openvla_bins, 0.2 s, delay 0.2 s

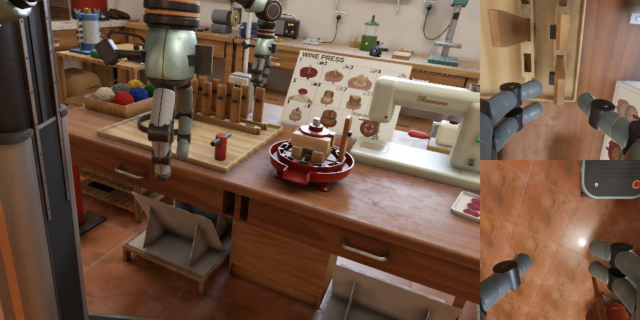R -86 -5 464, -8 94 32, 1 -32 95, 54, tips 0 -36 145, 12 35 146, -12 35 146. L 74 -276 1348, -7 91 41, 45 -33 83, 33, tips 0 25 146, 12 -25 147, -12 -24 146. Base. Camera 470, 8 -91 -41

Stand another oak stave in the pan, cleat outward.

128 128 128 128 128 128 111 128 128 128 128 128 128 128 128 128 127 134 130 127 127 130 45 128 125 128 128 131 128 128 131 129 128 128 128
